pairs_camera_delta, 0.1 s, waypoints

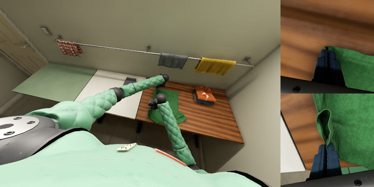R 113 136 889, -20 45 87, 93 37 3, 3. L 199 -75 1099, -18 35 92, 95 32 6, 2. Base. Camera 896, 0 -59 -81

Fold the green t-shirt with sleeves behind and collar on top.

R: position x=+48 y=+7 z=-8 rotation rx=+1.1 ry=-9.7 rz=-3.4 grip=-3 | L: position x=+21 y=+3 z=-5 rotation rx=+1.4 ry=-4.7 rz=+3.4 grip=-2 | base forward=+0 left=+0 turn_left=+0.0
